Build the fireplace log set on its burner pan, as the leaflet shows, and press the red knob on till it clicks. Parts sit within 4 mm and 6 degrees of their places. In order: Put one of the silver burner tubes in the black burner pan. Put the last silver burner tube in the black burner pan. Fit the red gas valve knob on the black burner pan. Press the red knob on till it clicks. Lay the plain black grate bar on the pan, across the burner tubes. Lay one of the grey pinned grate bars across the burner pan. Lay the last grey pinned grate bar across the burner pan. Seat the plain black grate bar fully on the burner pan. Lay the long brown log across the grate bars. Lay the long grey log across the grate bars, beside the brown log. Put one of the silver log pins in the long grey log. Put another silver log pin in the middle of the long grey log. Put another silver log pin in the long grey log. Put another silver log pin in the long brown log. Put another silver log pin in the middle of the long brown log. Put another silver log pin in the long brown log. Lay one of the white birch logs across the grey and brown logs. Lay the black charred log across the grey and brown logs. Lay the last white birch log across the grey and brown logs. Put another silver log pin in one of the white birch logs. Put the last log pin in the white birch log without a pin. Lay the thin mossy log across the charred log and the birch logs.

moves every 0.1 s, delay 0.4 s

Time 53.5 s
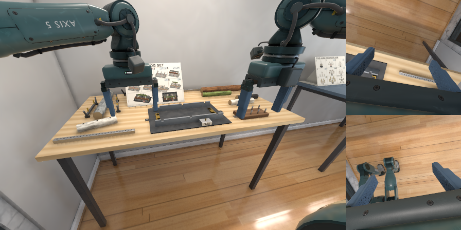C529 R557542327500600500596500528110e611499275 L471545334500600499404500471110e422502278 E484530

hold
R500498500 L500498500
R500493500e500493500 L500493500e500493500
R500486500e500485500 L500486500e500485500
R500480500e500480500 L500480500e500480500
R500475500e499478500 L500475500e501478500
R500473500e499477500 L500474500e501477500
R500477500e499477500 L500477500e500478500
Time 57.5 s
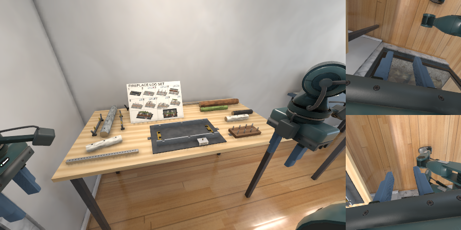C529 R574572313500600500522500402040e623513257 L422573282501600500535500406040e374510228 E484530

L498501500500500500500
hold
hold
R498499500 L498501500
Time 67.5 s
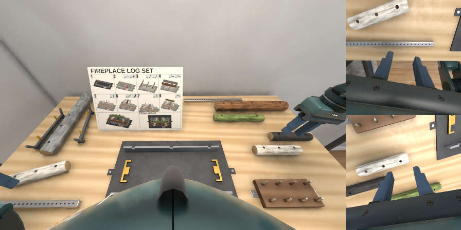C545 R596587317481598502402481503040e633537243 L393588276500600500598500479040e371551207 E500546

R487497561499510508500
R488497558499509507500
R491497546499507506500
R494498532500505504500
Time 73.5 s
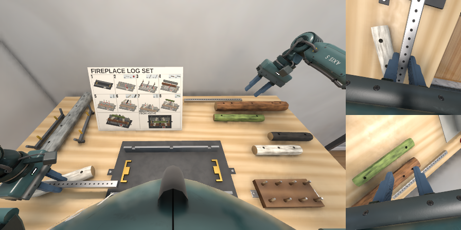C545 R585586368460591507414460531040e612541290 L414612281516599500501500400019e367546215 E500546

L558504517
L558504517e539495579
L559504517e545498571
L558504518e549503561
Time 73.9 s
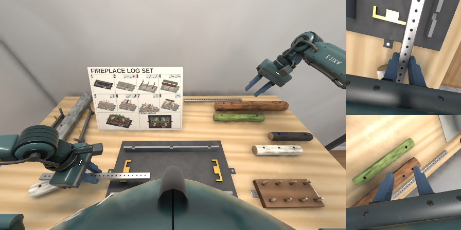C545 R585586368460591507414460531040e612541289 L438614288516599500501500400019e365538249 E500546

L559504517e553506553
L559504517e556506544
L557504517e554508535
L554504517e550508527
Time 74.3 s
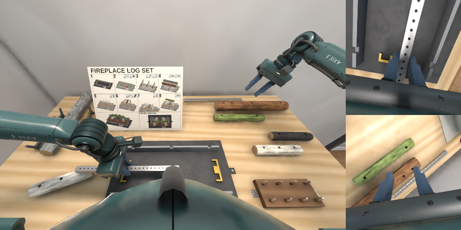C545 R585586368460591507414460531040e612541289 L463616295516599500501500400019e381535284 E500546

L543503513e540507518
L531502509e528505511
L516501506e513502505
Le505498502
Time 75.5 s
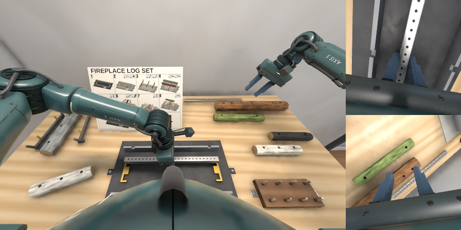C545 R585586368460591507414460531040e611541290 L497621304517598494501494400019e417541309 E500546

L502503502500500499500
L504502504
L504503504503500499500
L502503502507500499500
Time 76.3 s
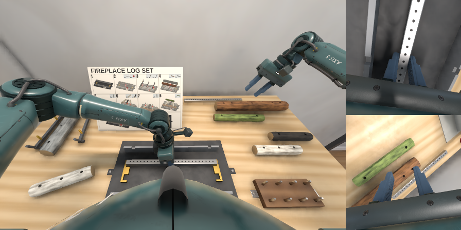C545 R585586368460591507414460531040e612541290 L498626305517597485501484401019e418546309 E500546

hold
hold
L500500500500500500513
hold
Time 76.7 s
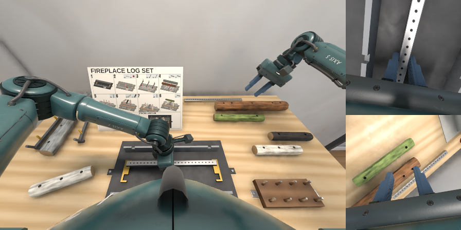C545 R585586368460591507414460531040e612541290 L498628304518598500501499400019e418545309 E500546

hold
hold
R501500498500499499496 L500499500
R505501489501495496500 L500491500
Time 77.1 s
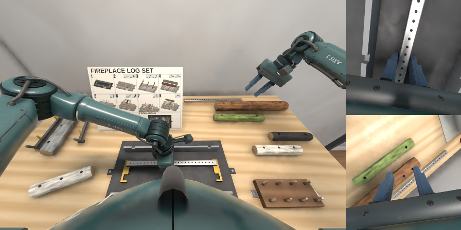C545 R585586368460591507414460531040e612541290 L498628304518598500501500400027e418545309 E500546

R510501477503490493500 L500480500500500500508
R516502464504485489500 L500469499e495480500
R521503455504480486500 L500464499e496476500
R522503451503477485500 L500470500
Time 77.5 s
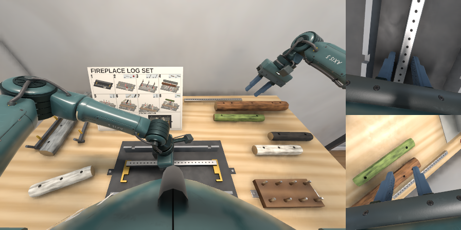C545 R585586367461592506413461529036e612541289 L498627304518598500502499400032e418545309 E500546

R523503449502476485500 L500479500
R522502450501477485500 L500489500
R521502454499479486500
R516502464498483489500
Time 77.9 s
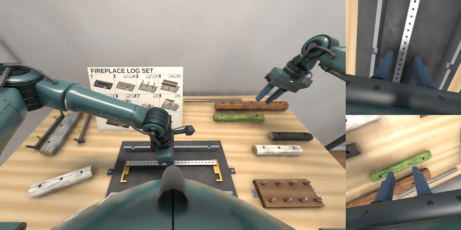C545 R593587351476597504403476505036e621540278 L498614304518598500502500400040e417538309 E500546

R511501476498488493500
R506501488499494497500
hold
hold
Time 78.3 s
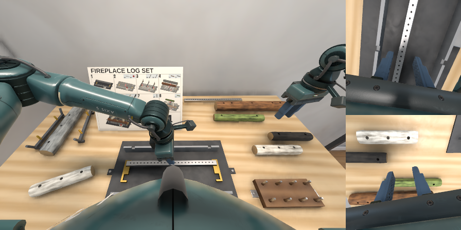C545 R602587331496600501404497473036e629538262 L498610304518598500502500400040e416535308 E500546

hold
B499500503
B497499511
B494497522
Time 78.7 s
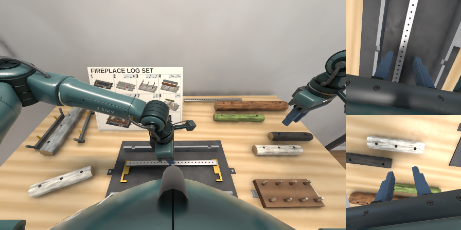C545 R604587326500600500406500465036e631538257 L498610304518598500502499400040e416535308 E500546

B491495534
B489494545
B486493554
B484492562
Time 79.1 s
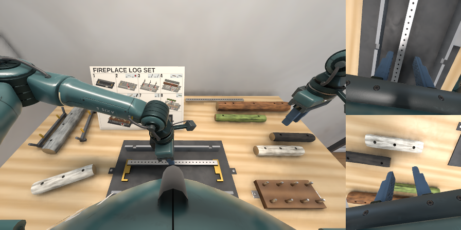C545 R604587326500600500406500465036e631538256 L498610304518598500501499400040e417535309 E500546

B483490569
B482489575
R500500500 B481489577
B481489579
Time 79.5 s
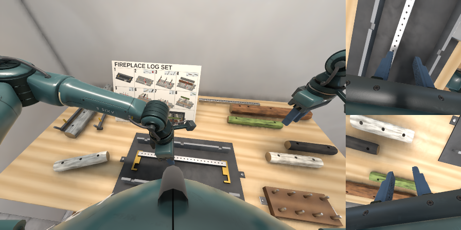C545 R604587326500600500406500465036e631538255 L498610304518598500502499400040e418535311 E500546

B481489578
B481490576
B482490572
B484491567
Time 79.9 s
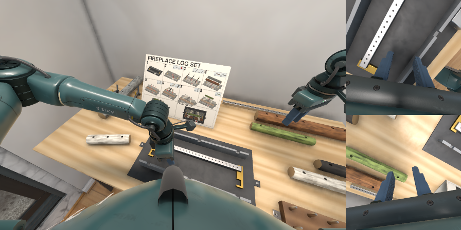C545 R604587326500600500406500466036e631538254 L498610304518598500502499400040e418535312 E500546

B485492559
B487493550
B490494540
B493496529
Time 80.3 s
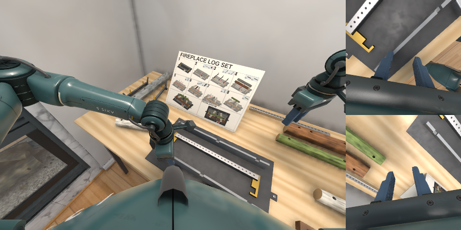C545 R604587327500600500406500466036e631538255 L498610304518598500502500400040e418535311 E500546

B496498517
B498500508
B499499508
B497498517
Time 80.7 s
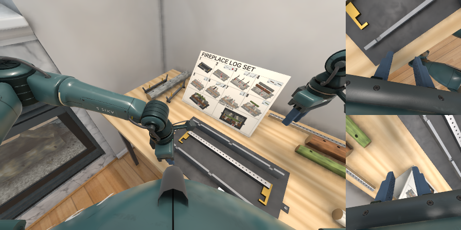C545 R604587327500600500406500466036e631538256 L498610304518598500501500400040e417535310 E500546

B495496530
B493495542
B491494552
B489492561
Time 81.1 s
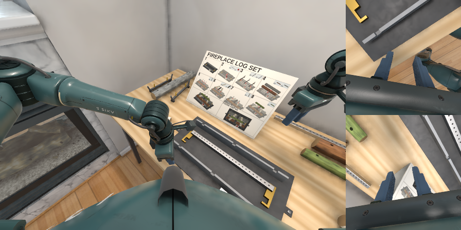C545 R604587326500600500406500466036e631538256 L498610304518598500502499400040e416535309 E500546

L500500500 B488491568
B488491573
B488490576
B487490579
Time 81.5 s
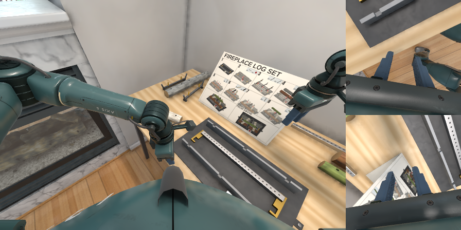C545 R604587326500600500406500465036e631538254 L498610304518598500502499400040e418535311 E500546

B487490579
B487490578
B488490574
B489491569
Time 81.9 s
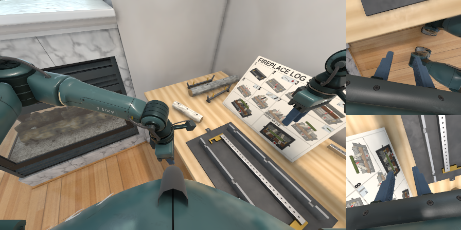C545 R604587326500600500406500465036e631538254 L498610304518598500502499400040e418535311 E500546

B490492562
B491494554
B492495544
B494496533
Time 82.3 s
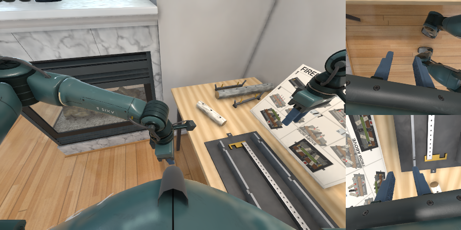C545 R604587326500600500406500466036e631538254 L498610304518598500502500400040e418535311 E500546

B496497522
B499499510
hold
hold
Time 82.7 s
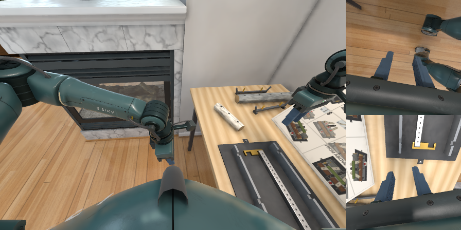C545 R604587326500600500406500466036e631538256 L498610304518598500501500400040e417535310 E500546

hold
hold
E495500
E476500
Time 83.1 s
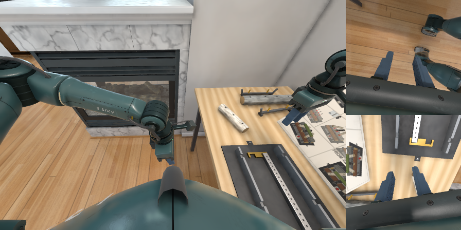C545 R604587326500600500406500465036e631538257 L498610304518598500502499400040e416535308 E500546

E446500
E412500
E384500
E365500
E359500
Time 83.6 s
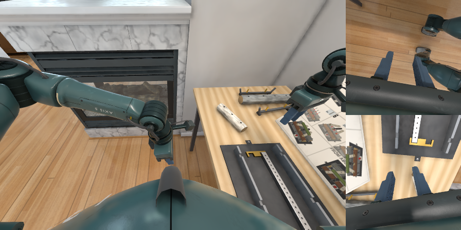C545 R601587329500600500407500463036e630538260 L496610304518598500504499400040e414535306 E499546

E368500
E390500
E423500
hold
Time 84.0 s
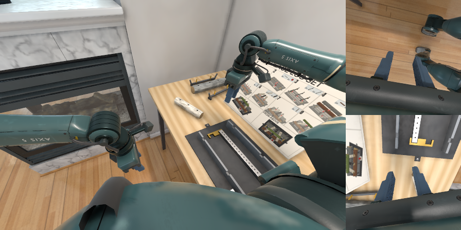C545 R550587363500600500431500427036e605538313 L465610296516598508546499411040e390535263 E474546

hold
hold
hold
hold
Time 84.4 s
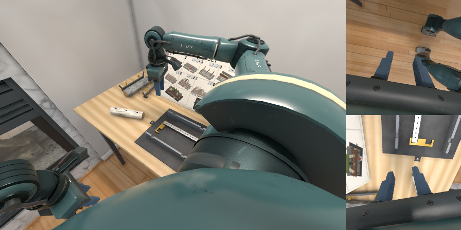C545 R479587371500600500475500403036e552538354 L437610271510598514583499444040e387535206 E445546

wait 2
R513498500501498501500
R529496501502497503500
R545495502503498504500
R553494503504501503500
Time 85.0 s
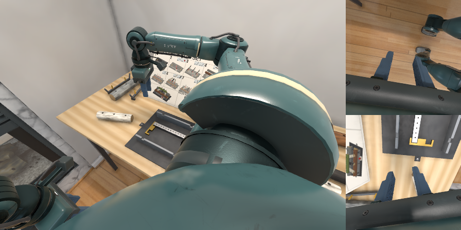C545 R470587370500600500481500402036e544538357 L434610267509598515587499450040e389535199 E441546

R558494503503504502500
R559494503502508502500
R559494504501513501500e546496462
R559494504500516500500e539500462
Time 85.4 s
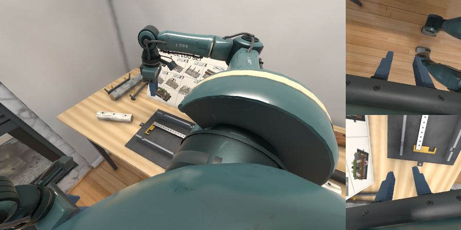C545 R481586370497600503484503401036e556537353 L434610267509598515587499450040e389535199 E441546

R560495504500520498500
R560496504499524498500
R561496505499526498500
R560496505500527497500e519499468
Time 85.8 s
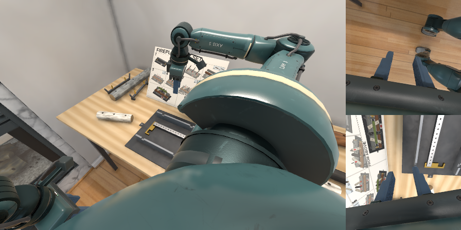C545 R506583372495600508473506404036e578534338 L434610267509598515587499450040e389535199 E441546

R561496505500527497500
R560496505500526498500
R560497505500523497500
R560499506501520497500e508498478
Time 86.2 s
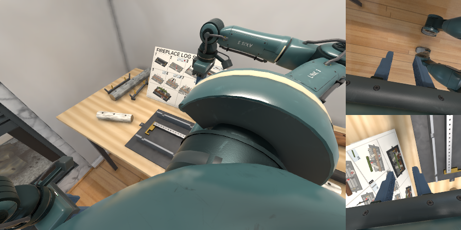C545 R532581373499600508443506418036e590533322 L434610267509598515587499450040e389535199 E441546

R559503507500514498500e506503483
R559506508500508500500
R557510510499498501500
R556515511498489501500
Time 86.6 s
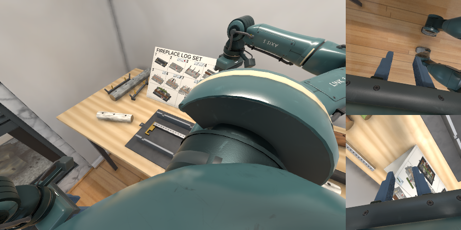C545 R558579376506600508417509445036e596532309 L434610267509598515587499450040e389535199 E441546

R551522515497481499500
R548529518496475496500e495510516
R543534521496472492500
R536537523496473488500
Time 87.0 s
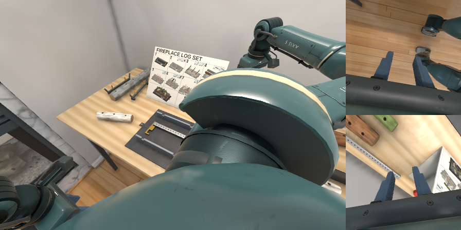C545 R584581379507600506411509456036e598533303 L434610267509598515587500450040e389535199 E441546

R526531520496478487500
R516522515497484489500
R507512508498491494500
R501504503
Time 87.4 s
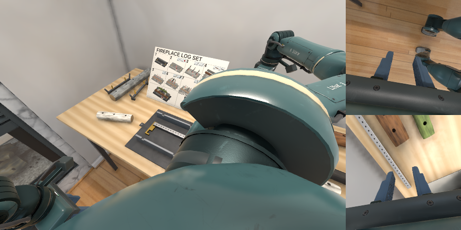C545 R605593386510599503430509429036e596536309 L434610267509598515587500450040e389535199 E441546

hold
hold
hold
hold
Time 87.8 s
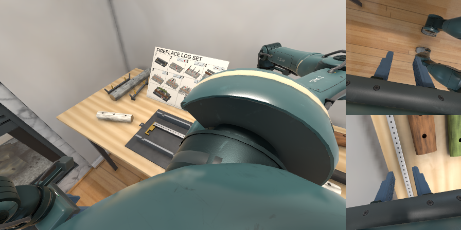C545 R613603392524597501450513414036e593537317 L434610267509598515587499450040e389535199 E441546

R500511503
R501523505501500499500
R501531506e495513509
R501533506500499500500e493515511
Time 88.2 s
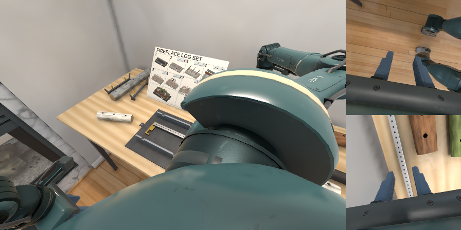C545 R613603392524597501451513414036e593537318 L434610267509598515587499450040e389535199 E441546

R502533506500499500500e492517511
R502531506
R501526505
R501519504
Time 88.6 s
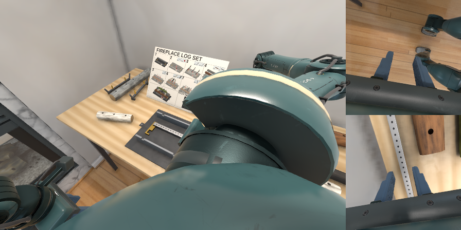C545 R614613394525597502451514414036e591540320 L435610267509598515587499450040e389535199 E441546

R501510502
R500503500
hold
R500500500500500500464
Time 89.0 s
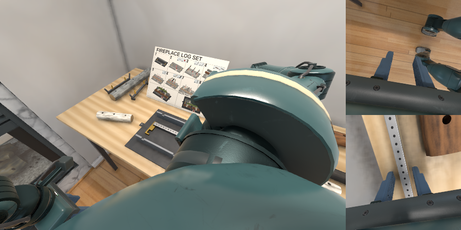C545 R614625396525597502452514414036e588546325 L434610267509598515587500450040e389535199 E441546

hold
R500500500
hold
hold
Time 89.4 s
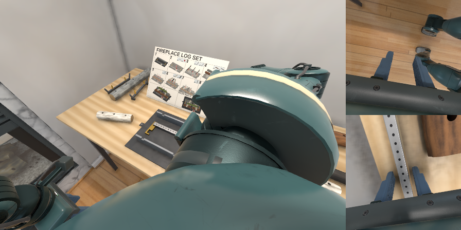C545 R614627396525597502452514413035e587547326 L434610267509598515587500450040e389535199 E441546

hold
hold
hold
hold
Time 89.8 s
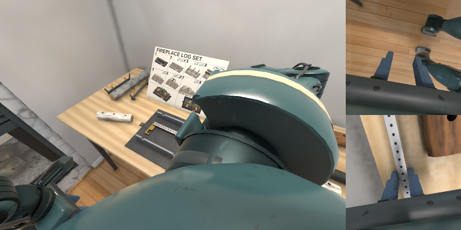C545 R615627396525597502452514413019e587547326 L435610267509598515587499450040e389535199 E441546

hold
R500501500
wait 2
R500487498500499500500
R499471495500497500500
R495457486498489501500e517479476
R489450478497481503500e521480464
R485450470497475503500
R481452464496472503500
R475457462496475503500
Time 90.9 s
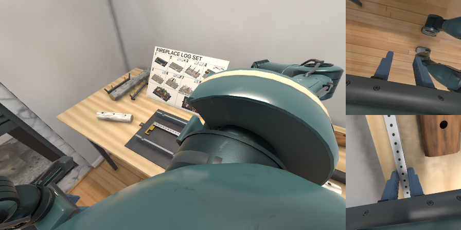C545 R614619395525597503455514412019e589544324 L434610267509598515587499450040e389535199 E441546

R468462462497482502500e509483462
R460472463497493500500e506489469
R453482465498503499500
R447494469499514498500
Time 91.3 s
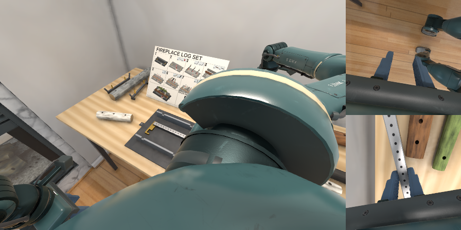C545 R607597382519598506490508401019e597534306 L434609267509598515587500450040e389534199 E441546

R444504473500522496500
R443511475501526496500e497499516
R443514475502525497500e496505522
R443517476503523499500e494507527
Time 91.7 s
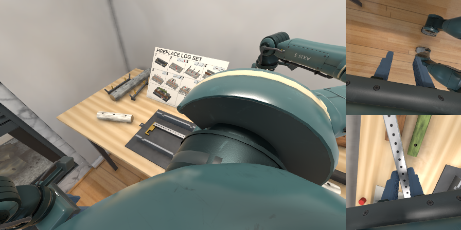C545 R589588367520598505496506400019e600528293 L434611267509598515587499450040e389535199 E441546

R443519476503521500500e493507530
R444521475502518501500e492510533
R445522474502516502500e487512537
R445523475501513504500e483510540
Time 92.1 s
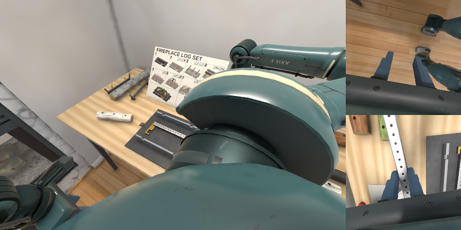C545 R565592356526597500461510408019e599527298 L434610267509598515587499450040e389535199 E441546

R446524475500509504500e479512543
R445524475499504504500
R446523475498499503500
R446522476496493502500
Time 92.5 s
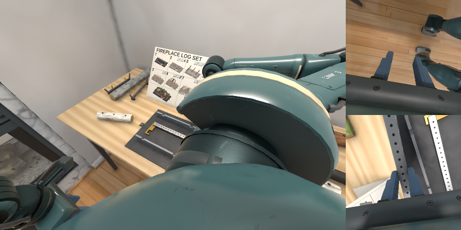C545 R541601345523597497438513422019e595530312 L434610267509598515587500450040e389534199 E441546

R448520477494488501500
R458516481494486501500
R472510487495487500500
R486505493497492500500
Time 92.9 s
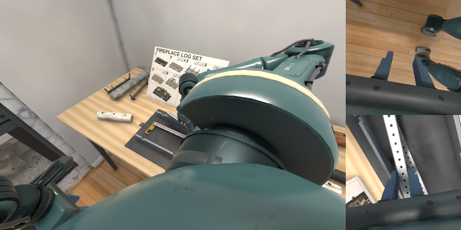C545 R518611334518598495435508424019e583534332 L434610267509598515587500450040e389535199 E441546

R495501498
hold
hold
hold
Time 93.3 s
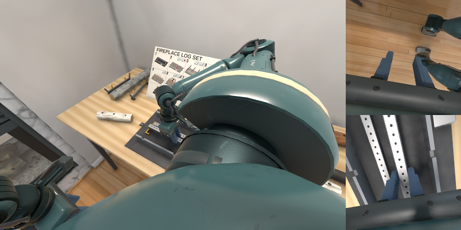C545 R503618327519598490450501413019e562539349 L434610267509598515587500450040e389535199 E441546

hold
R500498501
hold
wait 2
R500507501505499497500
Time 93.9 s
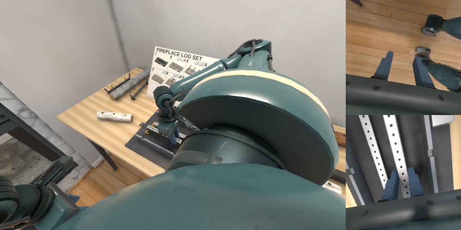C545 R502618327519598490451501413019e560539350 L435610267509598515587499450040e389535199 E441546

R500514502509499495500
R500514501510499494500
R500510500508500495500
R500506499505500497500
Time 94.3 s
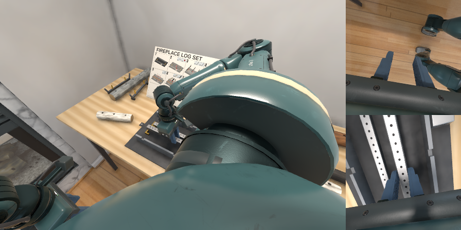C545 R502618327519598491451502413019e561539350 L434610267509598515587499450040e389535199 E441546

R500504499
R497503499
R495503498
R495504499497500502500
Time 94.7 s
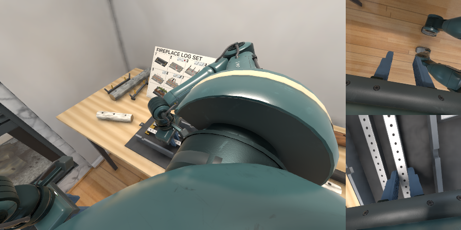C545 R502623327526596504452516414019e552542354 L434610267509598515587499450040e389535199 E441546

R497503500494500504500
R499503500489500506500
R500505500487500507500
R500504500491500505500
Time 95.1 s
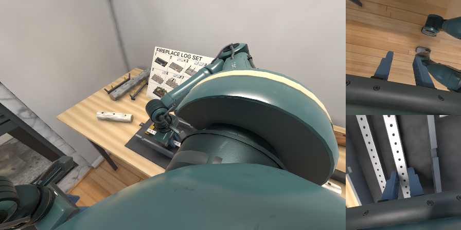C545 R501624327527596505452518414019e549543355 L434610267509598515587500450040e389535199 E441546

R500501500
R500501500500500501500
hold
hold
